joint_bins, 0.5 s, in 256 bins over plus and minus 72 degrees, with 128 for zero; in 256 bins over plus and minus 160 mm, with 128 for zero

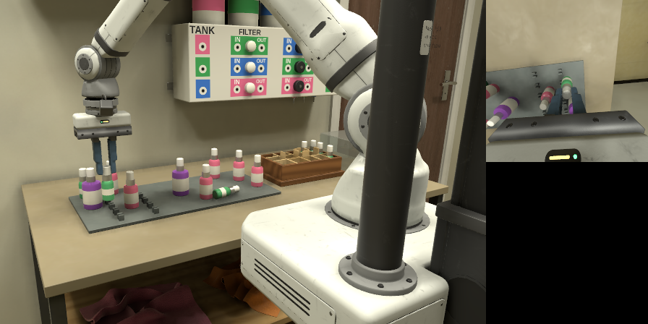R joints -36 38 96 0 46 36, 524 330 128, 0 0 -100, 1 100 0, 17. Torso joints 496. Base. Camera -368 515 382, 83 -50 -26, -51 -86 2

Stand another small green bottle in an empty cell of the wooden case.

147 117 138 128 128 109 0 128 128 128 128
